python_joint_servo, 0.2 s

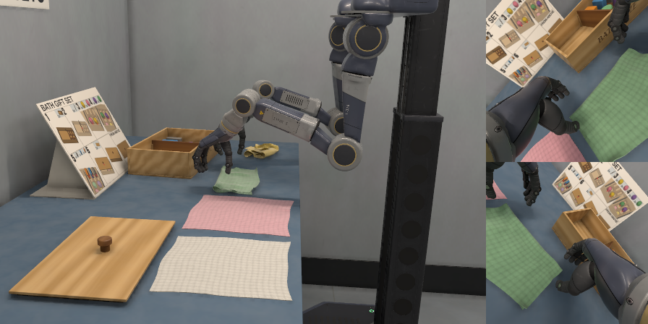R joints 42 7 -55 105 12 -71 -6, 461 -106 69, 1 3 -100, 93 36 2, 50, tips 15 14 125, 21 80 125, 4 79 125, -12 79 121, -28 82 109. L joints 1 9 -9 100 10 -74 -9, 478 110 67, -4 -4 -100, -94 33 3, 62, tips 15 -8 124, 21 -85 126, 4 -85 125, -12 -86 122, -27 -88 109. Torso joints 636. Base. Camera 262 1563 475, 9 -96 -26, -100 -10 2
right.servo_j([0.740, 0.125, -0.963, 1.827, 0.203, -1.232, -0.101])
right.gripper.move(0.050)
right.move_thumb(0.015, 0.014, 0.125)
right.move_index(0.021, 0.080, 0.125)
right.move_middle(0.004, 0.079, 0.125)
right.move_ring(-0.012, 0.079, 0.121)
right.move_little(-0.028, 0.082, 0.109)
left.servo_j([0.013, 0.164, -0.162, 1.743, 0.178, -1.300, -0.155])
left.gripper.move(0.062)
left.move_thumb(0.015, -0.008, 0.124)
left.move_index(0.021, -0.085, 0.126)
left.move_middle(0.004, -0.085, 0.125)
left.move_ring(-0.012, -0.086, 0.122)
left.move_little(-0.027, -0.088, 0.109)
torso.move(0.636)
base.move(0.000, 0.000, 0.000)

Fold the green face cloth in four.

right.servo_j([0.789, 0.126, -0.944, 1.850, 0.326, -1.280, -0.314])
right.move_ring(-0.012, 0.080, 0.121)
left.servo_j([0.035, 0.185, -0.161, 1.740, 0.273, -1.334, -0.320])
left.move_ring(-0.012, -0.085, 0.122)
